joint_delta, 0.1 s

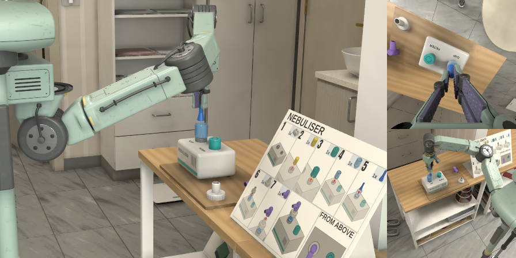R joints 22 113 -81 80 -68 102 -136, 735 203 211, -1 0 -100, -31 95 0, 9. Torso joints 588. Camera -118 -1419 624, 44 86 -26, 89 -45 2

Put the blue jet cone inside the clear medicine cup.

R490491489498488487503498
